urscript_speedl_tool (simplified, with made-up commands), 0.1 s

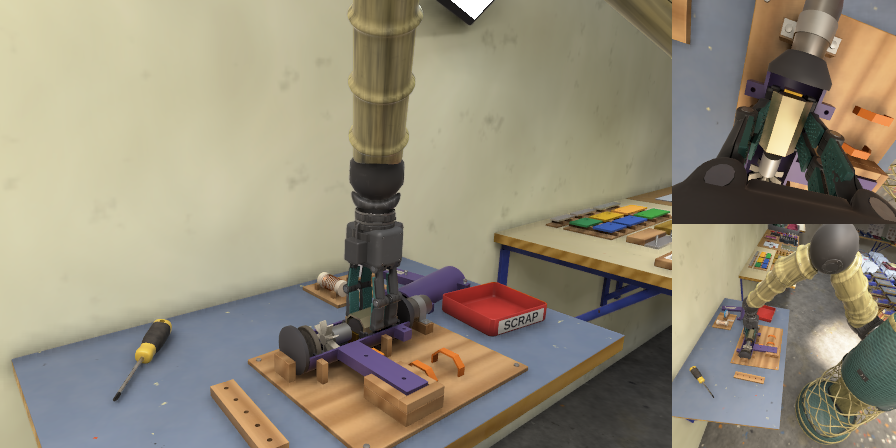R 62 352 785, -1 100 1, 63 1 -78, 47. Base. Camera 411, 0 25 97, 100 -1 0

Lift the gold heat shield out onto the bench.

speedl(in_tool([0.000, -0.001, -0.020, 0.00, 0.00, 0.00]), a=5)
rq_move(158)
set_base([0.000, 0.000, 0.00])
